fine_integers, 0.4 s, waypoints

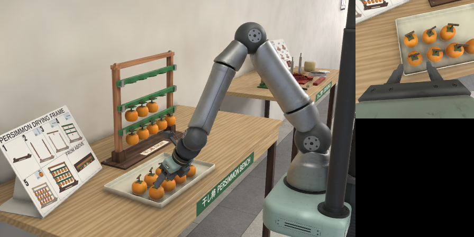R 476 212 87, 57 -10 -82, -17 -99 0, 62. Base. Camera -226 1328 714, 48 -83 -29, -86 -50 0
47648,21222,8741,29344,-2466,9319,6185,0,0,0

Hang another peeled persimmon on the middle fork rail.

51298,20552,3362,29412,-2557,9189,6185,-8,0,0
